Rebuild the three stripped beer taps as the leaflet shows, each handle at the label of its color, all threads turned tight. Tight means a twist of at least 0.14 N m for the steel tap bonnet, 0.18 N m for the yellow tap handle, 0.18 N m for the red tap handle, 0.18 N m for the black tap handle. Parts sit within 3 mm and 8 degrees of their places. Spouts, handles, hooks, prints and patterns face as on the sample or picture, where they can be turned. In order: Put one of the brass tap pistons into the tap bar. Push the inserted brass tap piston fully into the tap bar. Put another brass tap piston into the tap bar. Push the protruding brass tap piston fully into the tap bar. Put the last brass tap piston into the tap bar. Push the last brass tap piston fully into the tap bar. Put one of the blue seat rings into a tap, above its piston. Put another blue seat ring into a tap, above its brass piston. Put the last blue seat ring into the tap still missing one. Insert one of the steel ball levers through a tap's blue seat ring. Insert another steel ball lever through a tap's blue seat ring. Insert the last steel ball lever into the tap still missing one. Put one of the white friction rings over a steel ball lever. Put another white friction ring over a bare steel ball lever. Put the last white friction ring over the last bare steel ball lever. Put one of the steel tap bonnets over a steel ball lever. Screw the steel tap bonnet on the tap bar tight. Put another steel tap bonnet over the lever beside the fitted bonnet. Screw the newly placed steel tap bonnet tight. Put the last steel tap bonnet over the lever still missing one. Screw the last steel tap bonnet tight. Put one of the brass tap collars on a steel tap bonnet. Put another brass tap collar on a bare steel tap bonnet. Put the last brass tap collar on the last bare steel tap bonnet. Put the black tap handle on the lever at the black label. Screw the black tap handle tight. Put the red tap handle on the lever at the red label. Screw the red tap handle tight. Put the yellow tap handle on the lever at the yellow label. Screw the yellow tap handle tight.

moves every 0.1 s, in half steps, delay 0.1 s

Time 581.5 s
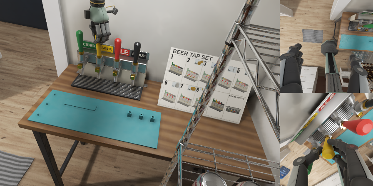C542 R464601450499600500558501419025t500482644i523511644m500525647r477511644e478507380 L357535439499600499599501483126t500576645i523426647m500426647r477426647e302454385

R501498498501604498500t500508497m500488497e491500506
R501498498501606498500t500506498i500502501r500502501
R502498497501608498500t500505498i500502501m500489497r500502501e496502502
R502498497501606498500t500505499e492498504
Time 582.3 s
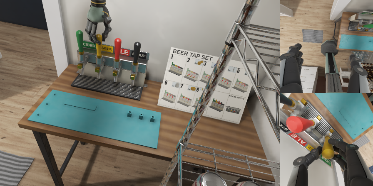C542 R466601450501600501412501452026t500481645i523514646m500525647r477514645e479507380 L356535439499600499599501483126t500576645i523426647m500426647r477426647e302454385

R501500496500606500500i500501500m500491498
R499498494501606498500t500503499e495504504
R500500493501606498500i500501500e492496504
R499500494501604498500t500503499i500501500r500501500
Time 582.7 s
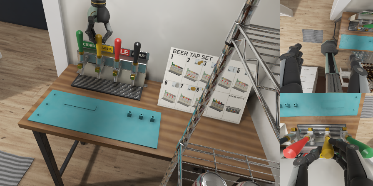C542 R466601449501600500402501520026t500481645i523515646m500524647r477515646e479507380 L356535439499600499599501483126t500576645i523426647m500426647r477426647e302454385

R497498493500606500500e494508505
R497500493500608500500t500503499m500490498e495504504
R496500495501606498500t500504499m500490497e491500506
R496498495501608498500t500505498m500490497e491500506
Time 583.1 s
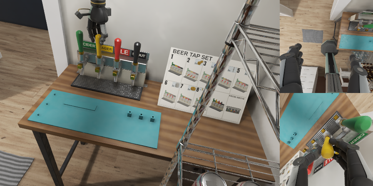C542 R465601449501600499445501584026t500480645i523516646m500524647r477516646e479507379 L356535439499600499599501483126t500576645i523426647m500426647r477426647e302454385

R495498497500606500500i500499500r500499500e491502506
R495500497500606500500t500506498
R492498497500606500500e495506504
R497498498501606498500t500507498m500490498e495506504
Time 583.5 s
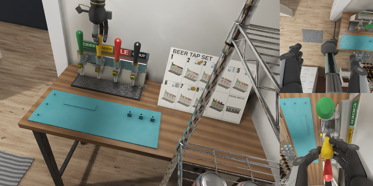C542 R464601448500600499522501597025t500480645i523515646m500523647r477515646e479508380 L357535439499600499599501483126t500576645i523426647m500426647r477426647e302454385

R496498499501600498500
R497498498500562500500
R499498494500524500500
Rt500506499m500491498
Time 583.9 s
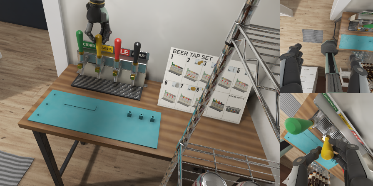C542 R464601449499600499578501562025t500480645i523515646m500523647r477515646e480510379 L356535439499600499599501483126t500576645i523426647m500426647r477426647e302454385

Rt500505499
Rt500503499m500494498
R499498497t500501499m500498499
R499498497500498500500t500500499m500500499
R499498497500494500500t500499500i500501500m500501500r500501500
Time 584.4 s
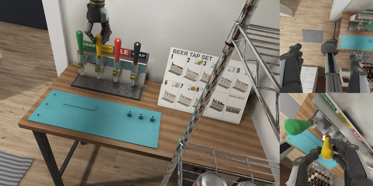C542 R464601449499600499578501563027t500480645i523515646m500524647r477515646e480510379 L356535439499600499599501483126t500576645i523426647m500426647r477426647e302454385

R501498498500490500500i500502500r500502500
R501498498500476500500t500499500m500501500
R501498498500456500500t500497500i500504500m500503500r500504500
R501498498500430500500t500493499i500508500m500506499r500509500e485484507
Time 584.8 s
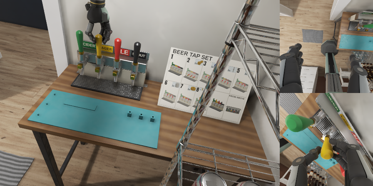C542 R464601449499600499569501573030t500478645i523517646m500525647r477517646e479509380 L356535439499600499599501483126t500576645i523426647m500426647r477426647e302454385

R501498498500404500500t500490499i500510500r500510500
R499496497500394500500t500493500i500508501m500503500
R501498496499392502500t500497500i500505501m500499500r500505501
R499498497499394502500e485478504
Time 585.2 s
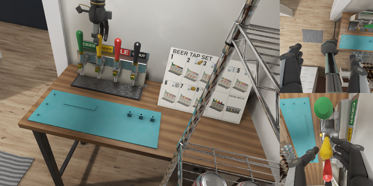C542 R465601449500600499504501600043t500470645i523526646m500530647r477526646e478505380 L357535439499600499599501483126t500576645i523426647m500426647r477426647e302454385

R499498497500400500500e485488507
R499496497500438500500i500501500
R499500497500478500500m500499500
hold
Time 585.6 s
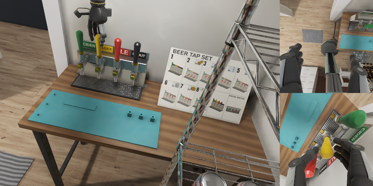C542 R465601449501600499448501585041t500470645i523527647m500529647r477528647e476502380 L356535439499600499599501483126t500576645i523426647m500426647r477426647e302454385

hold
Rt500502500i500498500m500498500r500498500
R498498496500502500500t500505500i500495500m500495500r500494500
Rt500508500i500491500m500492500r500491500
R501498496500502500500t500511500i500489500m500490500r500489500
R501498496500504500500t500512500i500488500m500488500r500489500
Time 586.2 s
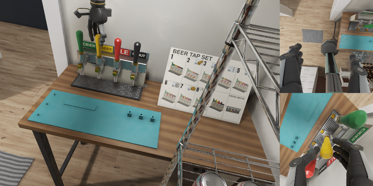C542 R465601449501600499448501586033t500474645i523524647m500524647r477523647e476502380 L356535439499600499599501483126t500576645i523426647m500426647r477426647e302454385

R501498496500506500500t500507500i500495500m500500499r500494500
R499498494500510500500t500499500i500495500m500500499r500495500
R498500496500516500500t500513495i500495498m500489497r500495498
R498498499500526500500t500524488i500489495m500481494r500489495
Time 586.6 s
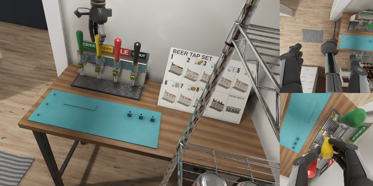C542 R465601449501600499453501588027t500479646i523514647m500524647r477514647e477502380 L356535439499600499599501483126t500576645i523426647m500426647r477426647e302454385

R498498499501534498500t500533481i500485492m500476491r500485492
R497496498501542498500t500528485i500491495m500477492r500490495
R496496499500546500500t500530483i500494498m500474490r500494497
R496496502500546500500t500528484i500499500m500471489
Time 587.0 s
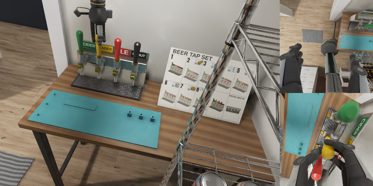C542 R465601448501600499475501597023t500484644i523503641m500524647r477500641e478504380 L357535439499600499599501483126t500576645i523426647m500426647r477426647e302454385

R496496502501546498500t500529484m500470489r500498500
R496496502501548498500i500499500
R496496502500548500500
R498496503500550500500
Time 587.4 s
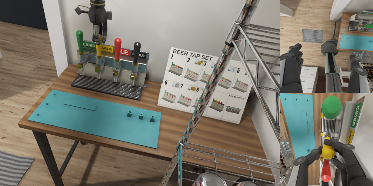C542 R465601448500600499509501600023t500484644i523503642m500524647r477498640e479507379 L357535439499600499599501483126t500576645i523426647m500426647r477426647e302454385

R498496503500548500500t500527485i500500501m500471489r500501500
R498496503500542500500
R497494505500532500500t500526486i500502501
R497494505501524498500e487498508
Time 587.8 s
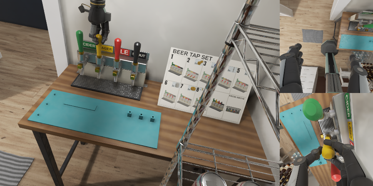C542 R465601448499600499543501590023t500484644i523502642m500524647r477498640e479510379 L357535439499600499599501483126t500576645i523426647m500426647r477426647e302454385

R497494505501518498500
R497494505500512500500t500525487i500504502r500501501
hold
hold
